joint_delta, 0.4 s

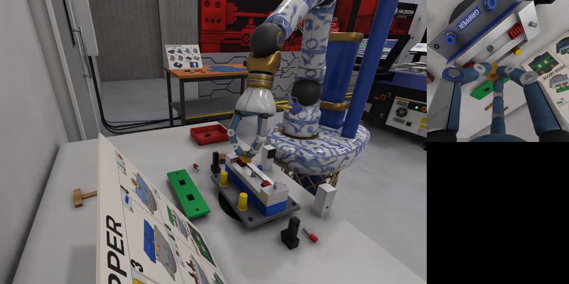R joints -26 13 -17 110 12 42 -7, 520 113 140, 27 13 -95, 95 14 29, 13, tips 0 -20 146, 5 3 145, -15 9 146. Torso joints 488. Base. Camera 899 411 394, -60 -67 -44, -75 66 2

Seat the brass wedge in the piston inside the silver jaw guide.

R495507521516508477466487t500505498i496498498m507494496 B500500500
